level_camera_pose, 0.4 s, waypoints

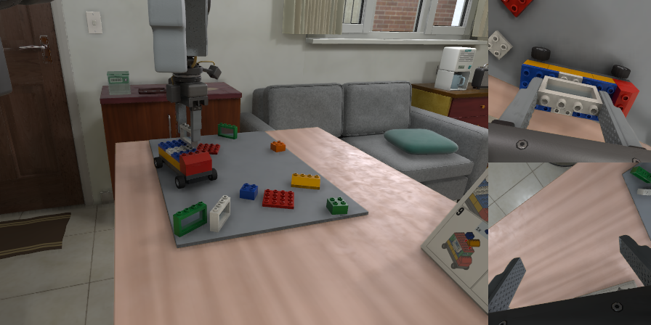R -48 22 302, 0 100 0, 2 0 100, 110. L -125 248 788, 0 100 0, 56 0 -83, 63. Base. Camera 1184, 1 38 92, 100 -2 0
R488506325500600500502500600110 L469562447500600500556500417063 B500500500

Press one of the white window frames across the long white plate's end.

R488506326 L469564447500600500556500417051
